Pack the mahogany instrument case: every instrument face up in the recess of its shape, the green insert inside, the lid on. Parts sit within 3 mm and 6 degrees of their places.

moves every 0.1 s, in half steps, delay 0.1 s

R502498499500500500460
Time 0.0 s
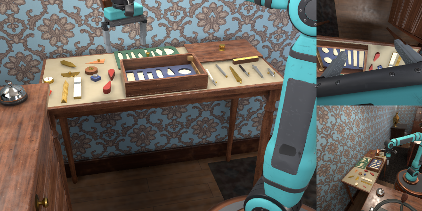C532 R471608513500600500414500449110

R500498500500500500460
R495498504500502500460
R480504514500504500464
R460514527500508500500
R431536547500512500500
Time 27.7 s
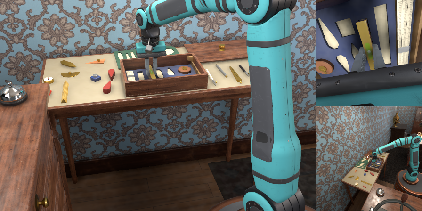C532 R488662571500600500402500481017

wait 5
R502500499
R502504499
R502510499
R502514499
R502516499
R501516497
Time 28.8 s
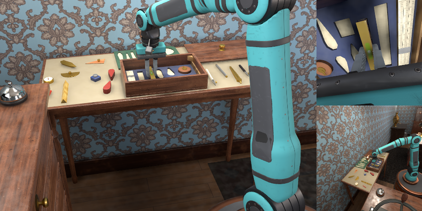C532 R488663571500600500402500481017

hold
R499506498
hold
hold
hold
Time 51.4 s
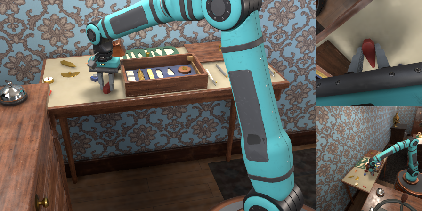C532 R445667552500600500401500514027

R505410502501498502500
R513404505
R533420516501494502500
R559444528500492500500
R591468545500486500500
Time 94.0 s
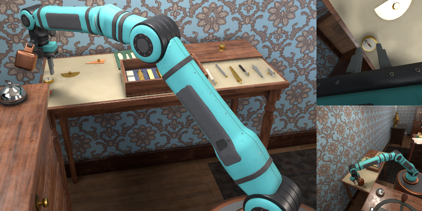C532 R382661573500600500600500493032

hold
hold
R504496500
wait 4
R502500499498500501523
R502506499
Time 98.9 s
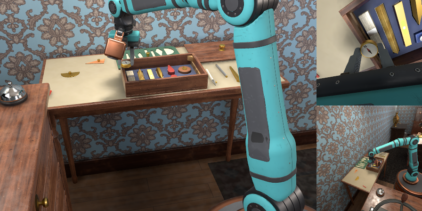C532 R467649569499600500600501493038

R673498494
R673502494
R673514494501500497500
R669530496
R651552495
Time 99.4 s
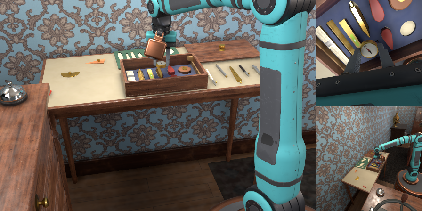C532 R502650568499600500600501493038

R627564495
R589556497
R555540499
R526520499
R511508500
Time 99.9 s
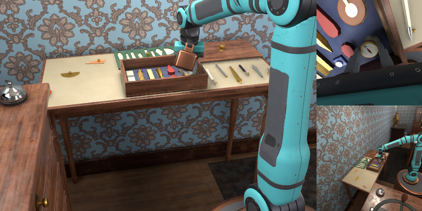C532 R525661567499600500600501493038

hold
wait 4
R499498498
R498498496
hold
R499498498
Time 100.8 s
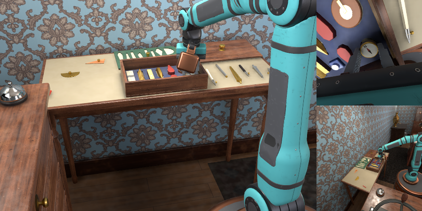C532 R527662567500600500600500493038

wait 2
R499500498
R499504498
R499510498
R500514500
R502516499
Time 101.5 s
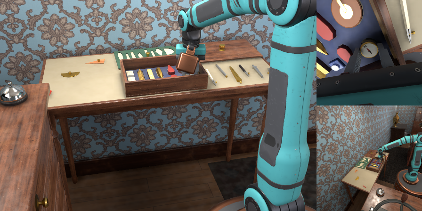C532 R526663567500600500600500493038

R502514499
R501510497
hold
hold
hold
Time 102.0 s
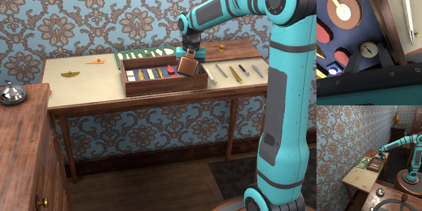C532 R526666567500600500600500493038

R499498498500500500510
R500498500500500500505
hold
hold
hold
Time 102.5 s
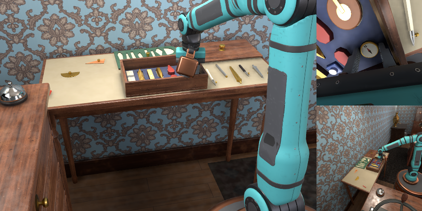C532 R526666567500600500600500493043

hold
R501492497
R499480498
R497456503
R490434511
R474424536
R455428560
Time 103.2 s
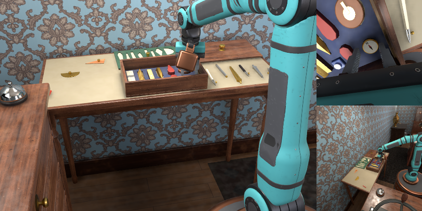C532 R526659568500600500600500493043

R432448592500498500500
R416470615
R406486631
R400496638500498500500
R398500639
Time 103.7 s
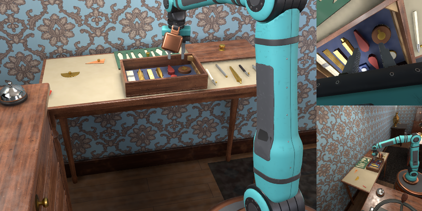C532 R511651589500600500600500494043

R398506639500496500500
R398516639
R401528635
R410536622503498501500
R425538602
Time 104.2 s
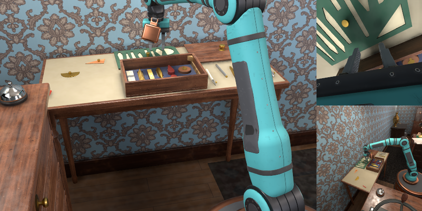C532 R491654617501600499600499495043

R447530572
R469520543
R485510520
R494502507
hold
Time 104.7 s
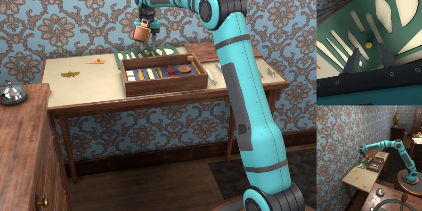C532 R482659630500600500600500496043

hold
hold
R501502497500500500487
R501508497
R501520497
R499530498
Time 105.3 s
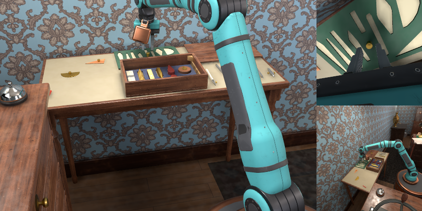C532 R482660630500600500600500496030

R499534498
R499532498
R501522497
R502514499
hold
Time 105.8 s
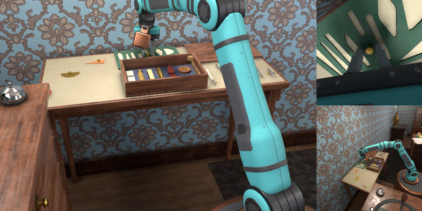C532 R482666630500600500600500496030

hold
hold
hold
R499496498500500500479
hold
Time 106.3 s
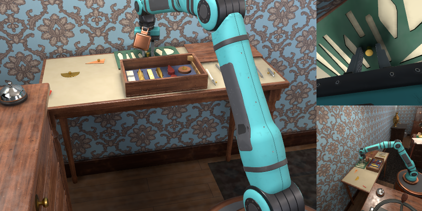C532 R482667630500600500600500496028

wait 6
R501496497
hold
hold
R501490497
R501480497
R501456497
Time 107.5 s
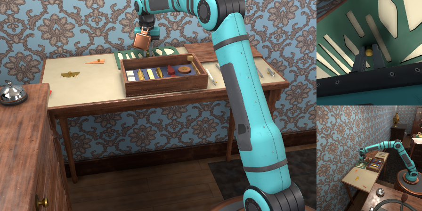C532 R482667630500600500600500496016

R502430499
R502408499
R501400497
R503412488503500501500
R507434477
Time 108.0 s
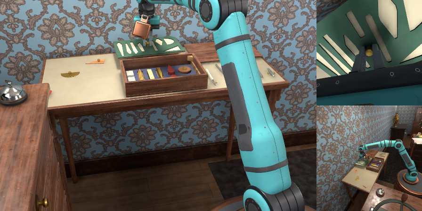C532 R482653630500600500600500496016

R513462452
R522480428502500499500
R529490405502502499500
R535492389504502498500
R538494382
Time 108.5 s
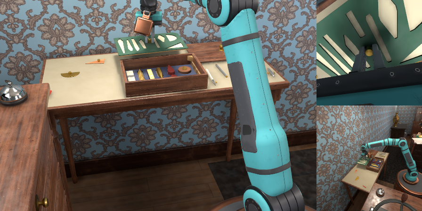C532 R487647615500600502600500495016

R539496377502502499500
R539496377
R539496377499502498500
R538496380501502497500
R537496382
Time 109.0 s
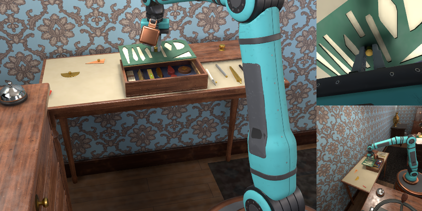C532 R494647591501600504600499494016

R533500395500502500500
R528502411
R520504438
R511504462
hold
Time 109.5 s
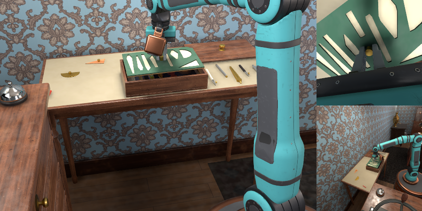C532 R499647575501600504600499493016

hold
hold
hold
R502500499
R502504499
R502508499
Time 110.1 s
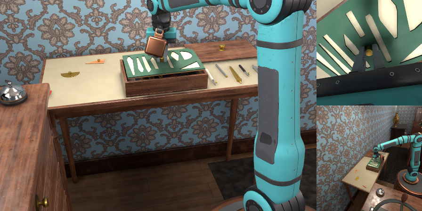C532 R499648574501600503600499493016

R502510499
R501508497
R500506496
R499502494
R499500492
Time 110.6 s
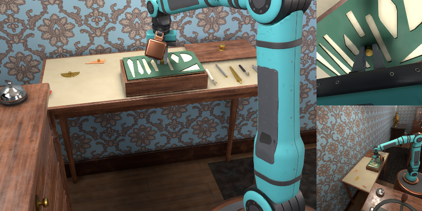C532 R499651573501600503600499493016

R498500495
R498502496498500501500
R499506498496500502500
R502508499495500502500
R502514499495500502500
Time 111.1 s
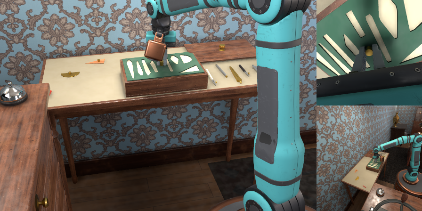C532 R498652573501600502600499493016

R503518501
R502520499
R502520499
R502518499
R502514499
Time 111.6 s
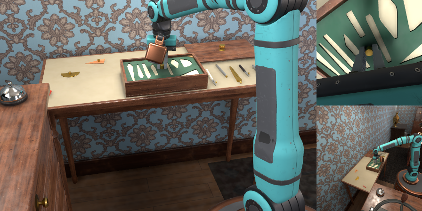C532 R499656573500600500600500493016

R502510499
R501506497
hold
hold
hold
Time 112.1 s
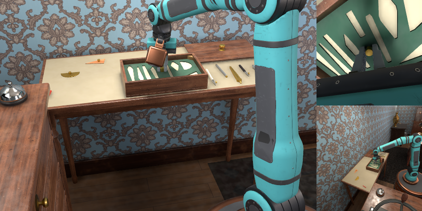C532 R499658573500600500600500493016

R500498500500500500510
hold
hold
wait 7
R501492497
R501484497
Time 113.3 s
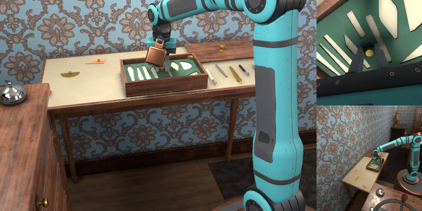C532 R499659573500600500600500493026

R502468499500502500500
R504458498500504500500
R513460499500512500500
R524468500500524500500
R545480502500548500500
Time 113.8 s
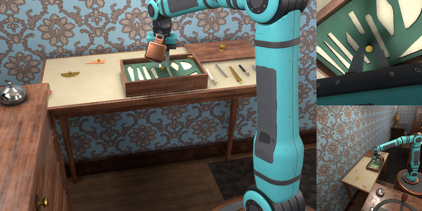C532 R499653573500600500600500491026

R563490504500568500500
R579494506500586500500
R590496505500596500500
R595498505500602500500
R596498505500604500500
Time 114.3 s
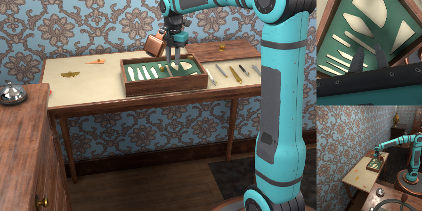C532 R512651574500600500585500447026

R596498505500604500500
R596498505500604500500
R595498505502604499500
R595498505502604499500
R596498505501604497500
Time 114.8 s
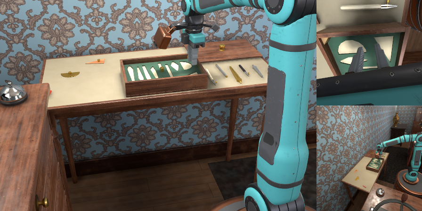C532 R531651575499600499527500404026

R596498505499604498500
R595500505499604498500
R595504505502604499500
R595514505502604499500
R596522505502602499500
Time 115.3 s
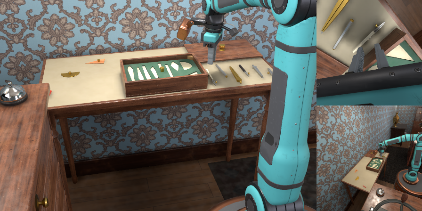C532 R550651576499600499455499411026

R595532505499602498500
R592536504499600498500
R583534504501590497500
R572528503501576497500
R549518502501554497500
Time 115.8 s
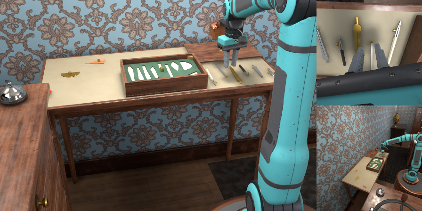C532 R571658577499600499406499467026

R529510500501532497500
R513504499502516499500
hold
R502498499500502500500
hold
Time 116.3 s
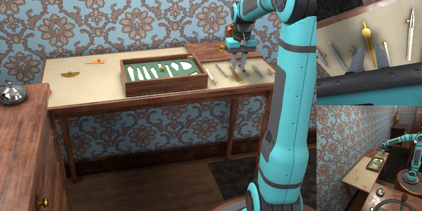C532 R576660578500600500401500487026

hold
hold
R498498496
hold
R498498495
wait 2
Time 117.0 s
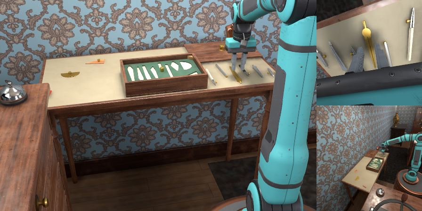C532 R576661578500600500401500487026

hold
R497504503500500500503
R498510510
R495522518
R497532521
R497536517
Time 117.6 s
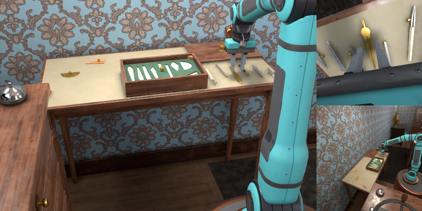C532 R575662579500600500401500487029

R498534510
R499524503
R500514500502500499500
hold
R499500498
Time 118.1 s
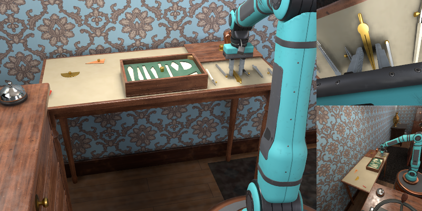C532 R575669582500600500401500487029

hold
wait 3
R502496499
hold
hold
hold
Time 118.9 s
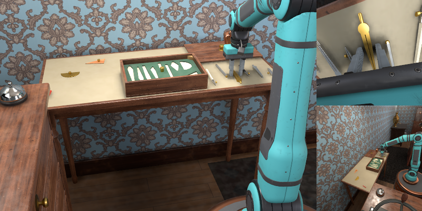C532 R575669582500600500401500487029

hold
R499498498500500500483
hold
hold
R499498498500500500495
R499498498500500500495
R499498498500500500504
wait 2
R499494498
R499490498
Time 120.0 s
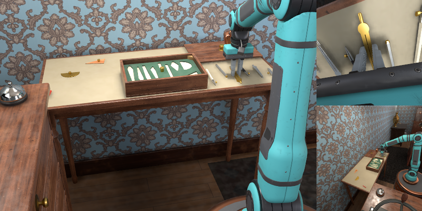C532 R575669582500600500401500487015

R499476498
R498460496
R497440497500498500500
R492426497500492500500
R476422496500478500500
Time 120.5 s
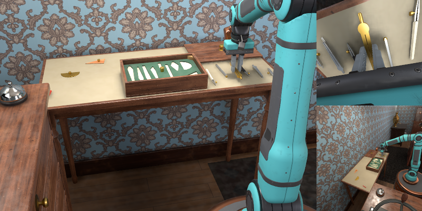C532 R575661582500600500401500485015

R455426492500462500500
R429442488500440500500
R407458485500422500500
R391476483501408502500
R384488482501402502500
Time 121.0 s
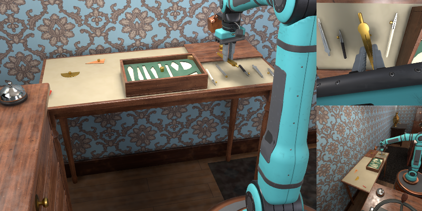C532 R563651580501600500412501452015

R382494481499400503500
R382498481498400501500
R382498483498400501500
R382500483500400500500
R382498483499400503500
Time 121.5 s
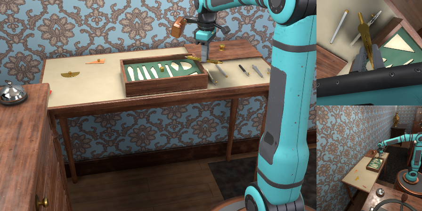C532 R540650578501600500464500407015

R382498481499400503500
R382498481499400503500
R382498481501400502500
R382500483500398500500
R381498484500398500500
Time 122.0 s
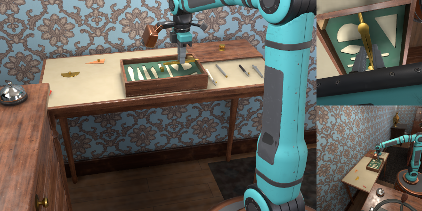C532 R516650575500600500533500406015

R381500484498398501500
R382502483498400501500
R382506483498400501500
R382512483500400500500
R382518483501400502500
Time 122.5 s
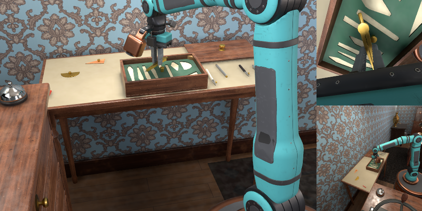C532 R489651572501600500590500457015

R387524483501404502500
R400524484498414501500
R417520487498428501500
R443514491500450500500
R467506495501470502500
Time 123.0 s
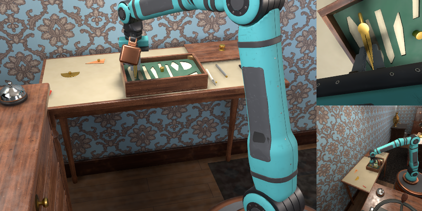C532 R471655569500600500599500510015

R485500496
hold
hold
R502498499
hold
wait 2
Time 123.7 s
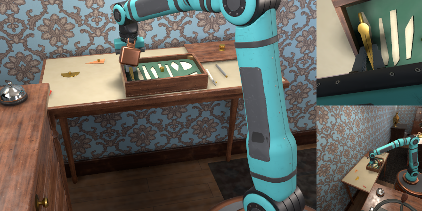C532 R468656569500600500598500519015

hold
R504498500
hold
hold
R502496499
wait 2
R502500499
R503504497
R503510497
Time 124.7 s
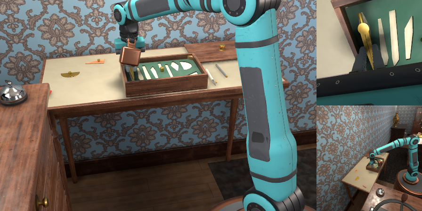C532 R468656569500600500598500519015

R501512497
R502510499
hold
R502500499
hold
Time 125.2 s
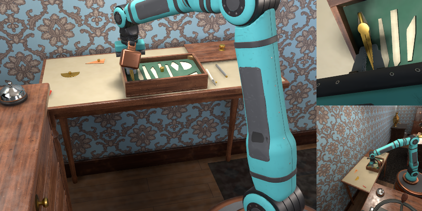C532 R468659569500600500598500519015

hold
R502498499500500500510
R502498499500500500504
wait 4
R502492499
R502484499
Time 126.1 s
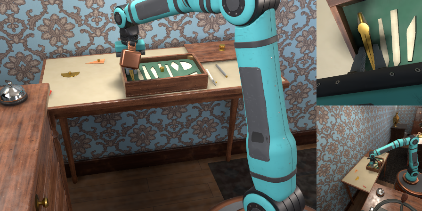C532 R468659569500600500598500519019

R502468499
R500456500
R497456499
R490464502500504500500
R468478508500510500500
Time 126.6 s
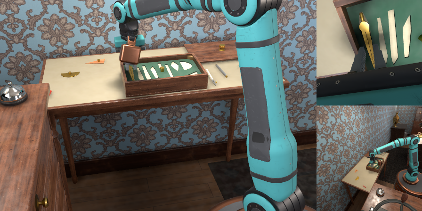C532 R468653569500600500598500519019

R441488516500520500500
R404496526500532500500
R375498535500542500500
R355502539500548500500
R348508543500550500500
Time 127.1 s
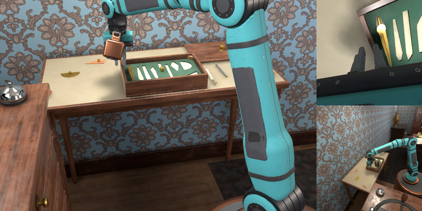C532 R455651573500600500600500504019

R344516542501552502500
R342524543501552502500
R344532542501552502500
R348534543501550502500
R365532537501546502500
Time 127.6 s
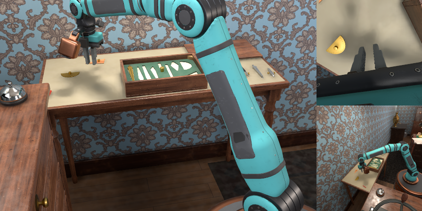C532 R423654582501600500595499468019

R387526532501538502500
R422518522501526502500
R454510514501516502500
R481502506
hold
